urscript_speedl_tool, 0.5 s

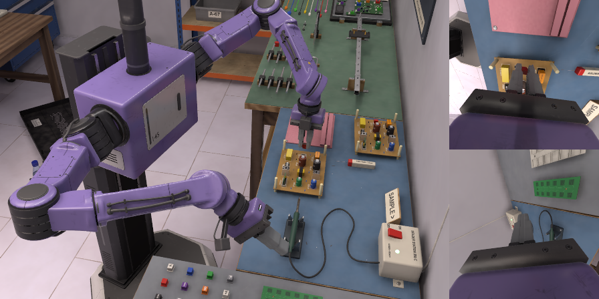R 116 796 705, 74 64 -18, -63 76 15, 0. L 242 892 1216, 0 100 1, 94 0 -33, 13. Base. Camera 1748, -1 60 80, 100 1 0

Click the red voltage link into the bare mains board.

speedl(in_tool([0.000, 0.000, 0.000, 0.00, 0.00, 0.00]), a=5) # right
rq_move(255) # right
speedl(in_tool([-0.016, 0.001, 0.013, 0.00, 0.00, -0.09]), a=5) # left
rq_move(255) # left
set_base([0.000, 0.000, 0.000])
